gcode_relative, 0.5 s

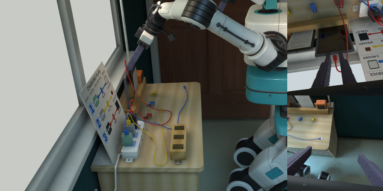R 327 -250 278, 46 23 -85, 19 -97 -16, 128. L 583 198 225, 56 12 -82, -21 98 0, 22. Camera 34 1361 709, 36 -82 -44, -93 -35 -10

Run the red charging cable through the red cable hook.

T1 G91 G1 X0.0 Y-0.1 Z0.0
T2 G91 G1 X-46.5 Y-10.4 Z34.8 A-4.7 B2.2 C8.7 S15.3
